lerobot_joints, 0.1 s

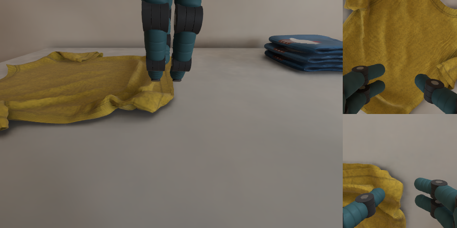R joints 123 44 -83 122 98 -77 -83, 352 8 883, -1 6 -100, -99 -11 0, 36, tips 0 -27 145, 12 26 147, -12 26 146. L joints 122 72 -79 104 -74 97 99, 491 211 975, -3 8 -100, 77 64 3, 36, tips 0 27 146, 12 -26 146, -12 -26 147. Torso joints 391. Base. Head 0 37. Camera 183 0 929, 80 0 -60, 0 -100 0
{"right_j1.pos": 122.9, "right_j2.pos": 44.0, "right_j3.pos": -83.0, "right_j4.pos": 121.9, "right_j5.pos": 98.1, "right_j6.pos": -76.6, "right_j7.pos": -82.8, "right_grip.pos": 28, "right_thumb_x.pos": 0.0, "right_thumb_y.pos": -27.0, "right_thumb_z.pos": 145.2, "right_index_x.pos": 11.5, "right_index_y.pos": 25.6, "right_index_z.pos": 146.5, "right_middle_x.pos": -11.5, "right_middle_y.pos": 26.2, "right_middle_z.pos": 146.3, "left_j1.pos": 122.5, "left_j2.pos": 71.8, "left_j3.pos": -79.2, "left_j4.pos": 103.6, "left_j5.pos": -73.7, "left_j6.pos": 97.0, "left_j7.pos": 99.2, "left_grip.pos": 28, "left_thumb_x.pos": 0.0, "left_thumb_y.pos": 27.0, "left_thumb_z.pos": 145.6, "left_index_x.pos": 11.5, "left_index_y.pos": -26.1, "left_index_z.pos": 146.4, "left_middle_x.pos": -11.5, "left_middle_y.pos": -25.8, "left_middle_z.pos": 147.1, "t1.pos": 390.9, "forward.pos": 0.0, "left.pos": 0.0, "turn_left.pos": 0.0, "pan.pos": 0.0, "tilt.pos": 37.2}

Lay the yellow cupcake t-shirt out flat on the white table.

{"right_j1.pos": 122.6, "right_j2.pos": 43.3, "right_j3.pos": -83.2, "right_j4.pos": 121.2, "right_j5.pos": 97.7, "right_j6.pos": -76.7, "right_j7.pos": -84.4, "right_grip.pos": 28, "right_thumb_x.pos": 0.0, "right_thumb_y.pos": -27.1, "right_thumb_z.pos": 145.2, "right_index_x.pos": 11.5, "right_index_y.pos": 25.8, "right_index_z.pos": 146.4, "right_middle_x.pos": -11.5, "right_middle_y.pos": 26.5, "right_middle_z.pos": 146.3, "left_j1.pos": 122.2, "left_j2.pos": 68.3, "left_j3.pos": -79.8, "left_j4.pos": 99.5, "left_j5.pos": -74.3, "left_j6.pos": 93.8, "left_j7.pos": 106.8, "left_grip.pos": 28, "left_thumb_x.pos": 0.0, "left_thumb_y.pos": 26.9, "left_thumb_z.pos": 145.9, "left_index_x.pos": 11.5, "left_index_y.pos": -25.9, "left_index_z.pos": 146.7, "left_middle_x.pos": -11.5, "left_middle_y.pos": -25.7, "left_middle_z.pos": 147.1, "t1.pos": 390.8, "forward.pos": 0.0, "left.pos": 0.2, "turn_left.pos": 0.0, "pan.pos": 0.0, "tilt.pos": 37.1}
